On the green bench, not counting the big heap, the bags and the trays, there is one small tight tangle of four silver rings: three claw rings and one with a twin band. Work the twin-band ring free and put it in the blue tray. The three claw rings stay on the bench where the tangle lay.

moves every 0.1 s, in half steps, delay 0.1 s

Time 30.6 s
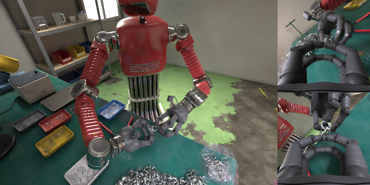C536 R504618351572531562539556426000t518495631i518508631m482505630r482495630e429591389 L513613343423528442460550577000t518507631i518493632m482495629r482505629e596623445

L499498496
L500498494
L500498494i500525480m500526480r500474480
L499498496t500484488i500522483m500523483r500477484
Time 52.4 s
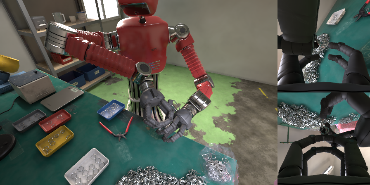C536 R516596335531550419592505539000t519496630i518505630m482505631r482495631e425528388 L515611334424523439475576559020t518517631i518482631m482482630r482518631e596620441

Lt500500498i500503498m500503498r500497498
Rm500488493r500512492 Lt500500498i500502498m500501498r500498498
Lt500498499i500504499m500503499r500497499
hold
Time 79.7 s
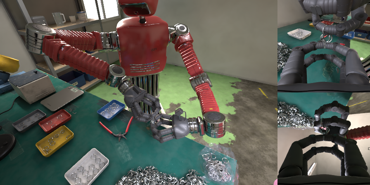C536 R510594346566547441567499574000t519497630i518505630m482505631r482495631e400529397 L506612348404522516517500599000t519506630i518498631m482494631r482506632e579604419

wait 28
Li500506496m500508496r500491495
Lt500496497i500507495m500509495
Lr500490494
Lt500497498i500505496m500507496r500492495
hold
hold
Li500506496m500508496
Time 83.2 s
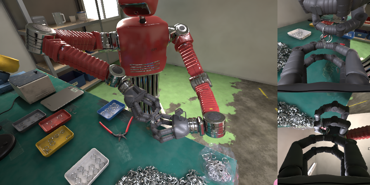C536 R510594345566547441567499574000t519497630i518505630m482505631r482495631e400529397 L506612348404522516517500599000t519506630i518498631m482494631r482506632e579604419

Lt500496498i500507496m500509495r500491495
Lt500495497i500508495r500490494
Lm500510494r500489493
Lt500497498i500506496m500508496r500492495
Li500505496m500507496
hold
Li500506496m500508496r500491495
Lt500496497i500507495m500509495
Lt500495497i500508495m500510494r500490494
Li500509494r500489493
Lt500494496m500511493r500488492
Lt500496498i500506496m500508496r500491495
Lt500497499i500505497m500507497r500493496
hold
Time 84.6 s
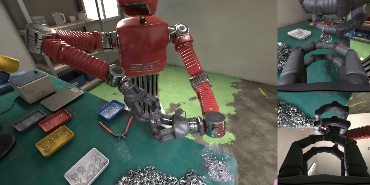C536 R510594346566547441567499574000t519497630i518505630m482505631r482495631e400529397 L506612348404522516517500599000t519506630i518498631m482494631r482505631e579604419

Lt500497498i500506496m500508496r500491495
Lt500496497i500507495m500509494
Li500508495m500510494r500490494
Lt500495496i500509494m500511493r500489493
Li500510493r500488492
Lt500494496m500512493r500487492
Lt500493496i500511493m500513492
hold
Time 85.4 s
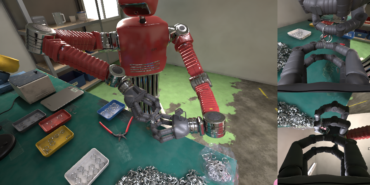C536 R510594346566547441567499574000t519497630i518505630m482505631r482495631e400529397 L506612348404522516517500599000t519506630i518498631m482495631r482505631e579604419

Lt500496497i500507495m500509495r500491494
Lt500497498i500506496m500507496r500492496
hold
Lm500508496
Li500507496r500491495
Lt500496497i500507495m500509495r500490494
Lt500495497i500508495m500510494
Li500509494m500511493r500489493
Lt500494496i500510493m500512493r500488492
L502500501i500511493r500487492
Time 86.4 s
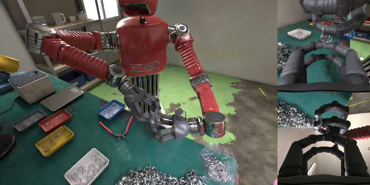C536 R510594345566547441567499574000t519497630i518505630m482505631r482495631e400529397 L506612348404522516517500599000t519506631i518498631m482494631r482505632e579604419

L506498502500498500500t500493495i500511492m500513492r500486491
L510498501501496502500
L510498501501496504500t500494496i500508494m500511494r500489493
L509496498i500508493m500511493
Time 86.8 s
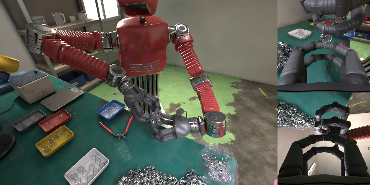C536 R510594346566547441567499574000t519497630i518505630m482505631r482495631e400529397 L507612348403521515515500599000t519506630i518498631m482495631r482505631e580604419

L509496498501498502500i500509493m500512493r500488492
L511496499501498504500t500493495i500510492m500513492r500487491
L510498501i500511492
Rt500507494 L508498500499498502500t500492494i500511491m500514491r500486490
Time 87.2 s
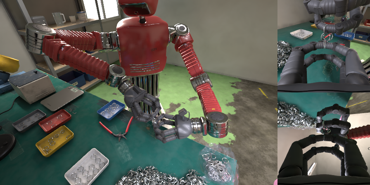C536 R510594345566547441567499574000t519497630i518505630m482505631r482495631e400529397 L508611347403519514514500599000t519505630i518497631m482495631r482505631e581605420

L508500500i500512491m500515490r500485490
L508502500t500491494i500513490r500485489
Rt500514488i500479482m500473480r500527480 L506504500m500516490r500484489
L506506500t500491493i500514489m500516489
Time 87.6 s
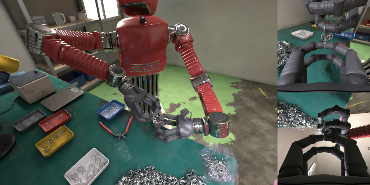C536 R510595345566547441567499574000t519497630i518505630m482505631r482495631e400530397 L509611347402518513513500599000t519505630i518497631m482495631r482505631e581605420

Rr500526480 L506504500
L506506500t500490493m500517489r500483488
Ri500478482r500527479 L506508500i500515488m500518488e489506501
L506510500t500490492r500482487e487510503
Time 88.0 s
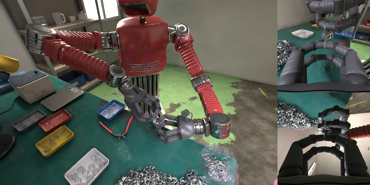C536 R510595345566547441567499574000t519497630i518505630m482505631r482495632e400530397 L510612347402518513513500599000t519505630i518497631m482495631r482505631e581605420

Lt500486489i500522482m500523483r500476482e491506502
R499496502t499514488 L499496502500500500500i500522481m500523482r500476481
Lt500485488i500523480m500524481r500475480
Lt500490493i500514489m500517489r500484489
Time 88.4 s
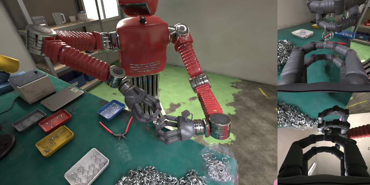C536 R510595345566546441567499574000t519497631i518505631m482505632r482495632e400531396 L510612346402518513513500599000t519505630i518498631m482495631r482505631e579606420

L501498502i500515488m500517488r500483488
hold
Lt500489492m500518487r500482487
Li500515487
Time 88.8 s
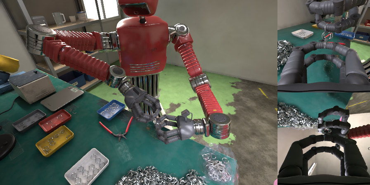C536 R510595345566547441567499574000t518497631i518504631m482505632r482495632e400530397 L510612347402518513513500599000t519505630i518498631m482495631r482505631e579606420

hold
Li500516487
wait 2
R499494502t500517485i500475477m500470474r500530474 L501500502t500487491i500518485m500521485r500480485
R499490502i500474477r500531473 L504502501t500487490i500519484m500521484r500479484
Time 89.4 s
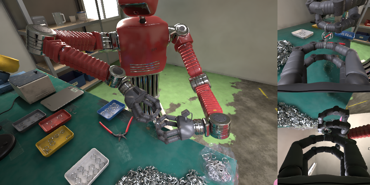C536 R510595345566547441567499574000t518497631i518504631m482505632r482495632e400530397 L510612347402518513513500599000t519505630i518497631m482495631r482505631e579606420

R499488502i500474476m500469473 L506504500i500518485m500521485
R499488502t500518484 L504506501t500489491i500517486m500519486r500481486
R498486501 L501510502
L499512502t500482485i500527475m500528476r500471475
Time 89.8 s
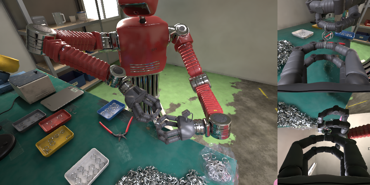C536 R511595345566547441567499574000t518497631i518504631m482505632r482495632e400530396 L510612346402517513513500599000t519505630i518497631m482495631r482505631e579606420

R497484503 L497514503
R497482503i500473475 L495516503
R498480501 L495516505m500529476e489510503
R498480501 L495518505e486510505
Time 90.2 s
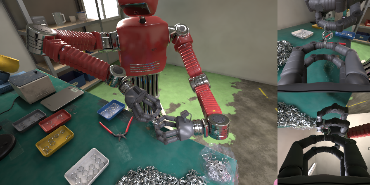C536 R510595345566547441567499574000t518498631i518504631m482505632r482495632e400530397 L509613347402517513513501599000t519505631i518498631m482495631r482504631e579606420

R498478501t500499499i500500499m500498499r500502499 L495518505502500499500t500491494i500513490m500516490r500485490e488510505
R499492504m500499499r500501499 L493498502m500515490e489504501
R499494502 L493502502t500490492i500514488m500517488r500483488e487506503
Rt500507495i500490493m500488491r500512491 L496502501t500487490i500519484m500521484r500479484e485506502
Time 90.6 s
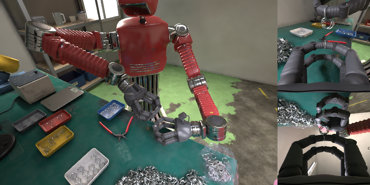C536 R510592345566547441567499574000t518496631i518505631m482506632r482494633e400528398 L508616347402518513513500599000t519505631i518497631m482495631r482505631e576608421

R499494502t500509494i500486491m500484489r500516488 L498500501t500486489i500521482m500523482r500477482e487506503
Rt500510493i500485490m500484489r500517488 Lt499484488i500524480m500525480r500476480e493502502
Rm500484489 Lt499486488i500522481m500523481r500477480
Lt500490492i500517486m500518486r500482486
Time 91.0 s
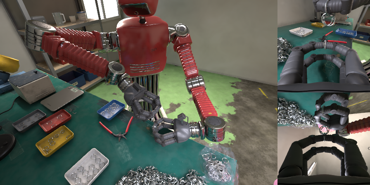C536 R510591345566547441567499574000t518496631i518505631m482505631r482495631e400527398 L507617347402518513513499599000t519505630i518496631m482495631r482505631e574609421

Ri500484489 Lt500489491i500518485m500519485r500481485
Ri500485490 Lt500489492i500517487m500518487r500482486
Ri500484489 Lt500488492i500519486m500519486r500481485
Rt501511493i500483489m500483489r500517488 Lt500486490i500521483m500522483r500478482
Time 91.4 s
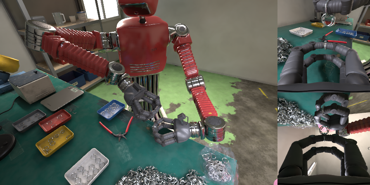C536 R510591345566547441567499574000t518496631i518505631m482505631r482495631e400527398 L507617347402518513513500599000t518505630i518496630m482495631r482505631e574609421

Rt501511492i500482488m500482488r500518487 Lt500484488i500524480m500525480r500475479
Rt500510493i500484489m500484489r500517489 Lt500483487i500526478m500527478r500473477
Rt500509493i500485490m500485490r500515490 Lt500482486i500527476m500528476r500472475
Rm500484490r500516489 Lt501484487i500525479m500526479r500474478
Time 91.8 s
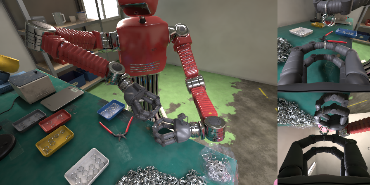C536 R510591345566547441567499574000t519496631i518505631m482505631r482495631e400527398 L507617347402518513513500599000t518505630i518495630m482495631r482505631e574609421

Rt500511492i500483488m500483488r500518488 Lt501487491i500521485m500521485r500479484
Rt500513490i500481486m500481486r500520485 Lt500491494i500516490m500516490r500484489
Ri500480485m500480485 Lt500490494i500516489m500516489
Lt500488492i500519486m500519486r500481486
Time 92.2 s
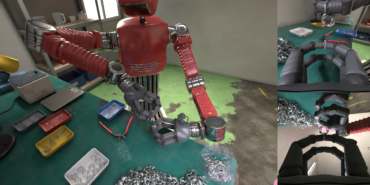C536 R510591345566547441567499574000t518496631i518505631m482505631r482495631e400527398 L507617347402518513513500599000t519505630i518495631m482495631r482505631e574609421

Rt500514490i500479485r500521485 Lt500487490i500521484m500521484r500479484
Rt500514489i500479484m500479484r500521484 Lt500485489i500523481m500523481r500476481
R500496500r500522484 L501496504502500501500t500483486i500526477m500527477r500473477
R500490494501510502500i500478484r500522483 L508494517514498495500m500526477r500474477
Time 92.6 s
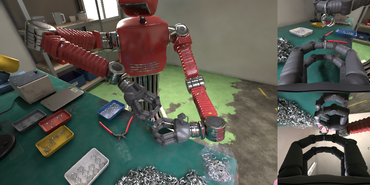C536 R510591345566547441567499574000t518496631i518505631m482505630r482495631e400527398 L507617347402518513513500599000t519505630i518495631m482495631r482505631e574609421

R500484485503520505500t500515489i500478483m500478483 L515492531527494491500t499488490i500520483m500520483r500479483
R502482484503524505500 L516490541534492490500t499492493i500515488m500515488r500485488
R501482482505526505500 L513488543536492491500t499496496i500508493m500509493r500491493
R501482482507528506500 L510488542536492489500t500501499i500502498m500502498r500498497
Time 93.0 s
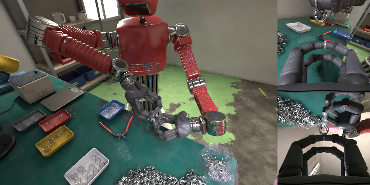C536 R510589342558550435575500566000t518496631i518505631m482505630r482495631e405522397 L510616353403521512509482598000t518505630i518496630m482495630r482505631e578614426

R502482484507530506500 L507488543536492489500t500502500i500500499m500500499r500499499
R500484484509530504500 L503488542536492489500i500500499r500499498
R499486481509530504500 L499488541536492489500
R500488484511532505500 L495486542536492489500
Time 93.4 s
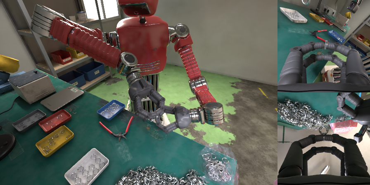C536 R510587338541555427587500549000t518496631i518505631m482505630r482495631e415514397 L511614361404526512500457590000t518508630i518494630m482493630r482506630e584618432

R500488485511532505500 L491486543536490489500t500494497i500508495m500509494r500491494
R499490487511532505500 L484484545534490488500t500491495i500512492m500513492r500486492e507516520
R499492487511534505500 L479484546534490488500i500512493m500513492
R501494490514536504500 L476484545534490488500i500512493
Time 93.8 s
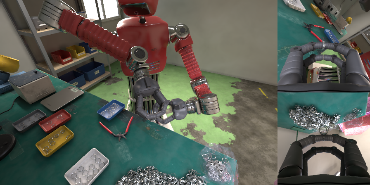C536 R509585334521563425596500527000t518496631i518505631m482505630r482495631e426509397 L509612370406531513489435575000t518506629i518495629m482494629r482506629e587621437

R500494492514536502500 L474484543534490488500t500492496i500513493m500514492r500486492
R498498493515536500500 L470484542532490490500
R498500493516534500500 L471484538530490489500m500515492
R500500494516534500500e541506494 L472486534528490489500t500491495i500513492
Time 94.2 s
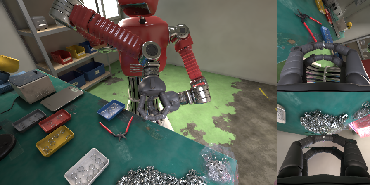C536 R508585332501570429600499501000t518496631i518505631m482505630r482495631e437507396 L504609379407535514478420556000t518506629i518496629m482494630r482506630e588623439

R498498493517536498500 L473488532528488489500m500515491r500485491
R498498493516534496500 L474490528527488491500t500490495i500514492m500515491
R500500494516534496500 L473490524525490490500
R499502496516534496500 L474492520525490490500
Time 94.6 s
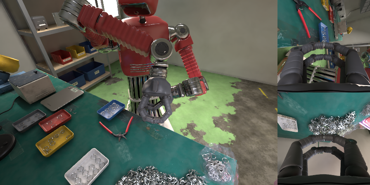C536 R507586331485579441597500475000t518496631i518505631m482505630r482495631e445510394 L498607386409540514467413536000t518506630i518495630m482495631r482506631e588623440

R499500498514534493500 L474492520525488490500
R497500497515534491500 L470492519525488490500
R499500498515534491500 L467494516526488488500e478500490
R499502498513536491500 L465494514526488488500
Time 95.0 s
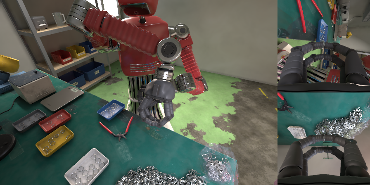C536 R507587330476586455587499451000t518496631i518505631m482505630r482495631e451514392 L492606390411544514458411517000t518505631i518495630m482495631r482506631e586623438

R499502498510536492500 L465494514526486488500
R500502500510536492500e524518496 L461494514526486488500
R500500500509534490500 L461496514526488488500
R499500502507536489500 L460496512526488486500
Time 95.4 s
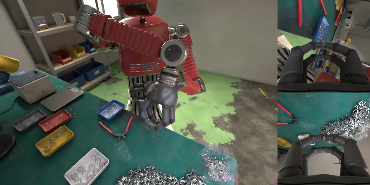C536 R506588330471591471571500430000t518496631i518505631m482505630r482495631e456518391 L485606393414549515450414494000t518505631i518495630m482495631r482506631e581622435

R498502501507536489500 L458496510527486484500
R499502504507536489500 L458496510527486484500
R497502505507536489500 L459498508526488486500
R498502506505536489500 L463498507524488486500t500489492i500517488m500518487r500482487
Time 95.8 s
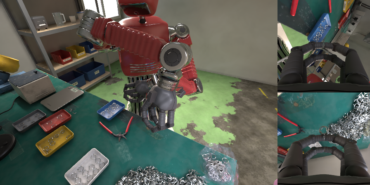C536 R506589330473595484550500413000t518496631i518505631m482505630r482495631e458522390 L476606395418555517443423473000t518505631i518495630m482495631r482506631e574619430

R498504506503536488500 L465498507525488484500t500487491i500520486m500520485r500479485
R498504506503536490500 L470498504523488483500t501486489i500522483m500523482r500477482
R498504506503536490500 L472500503523488483500t501484488i500524481m500524481r500475481
R500506508503538488500e492502498 L474502504523488483500t500487490i500521485m500521485r500479485
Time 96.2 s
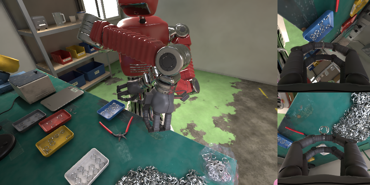C536 R506590331477597494525499403000t518496631i518505631m482505630r482495631e457525388 L469606396423560521438437454000t518505630i518495630m482495630r482505630e567616426

R498508508501538488500 L476504504524488481500t500491494i500515490m500515490r500484490
R500508508501538490500 L476504504522488481500i500516490m500516490e466486489
R502510507501536490500 L479506503521488483500t500488492i500518487m500518487r500481487
R502512507499536489500 L479510501520488480500t500486490i500521485m500521485r500479484
